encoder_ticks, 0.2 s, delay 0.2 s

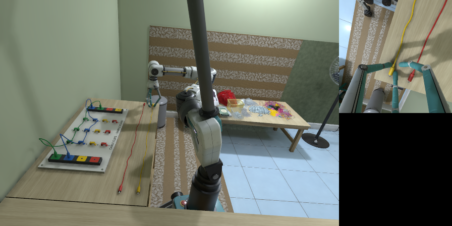R joints 99 134 -78 127 99 -91 18, 210 -627 13, 1 1 -100, 91 -42 0, 23, tips 0 -18 200, 16 9 199, -15 9 199. Torso joints 142. Base. Camera 466 718 732, -25 -83 -49, -97 24 8
3179,3576,1157,3496,3172,1011,2258,23,0,-18,200,16,9,199,-15,9,199,142,0,0,2048

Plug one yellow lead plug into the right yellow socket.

3179,3576,1151,3497,3168,1015,2259,17,0,-13,199,13,7,199,-12,7,199,142,0,0,2048
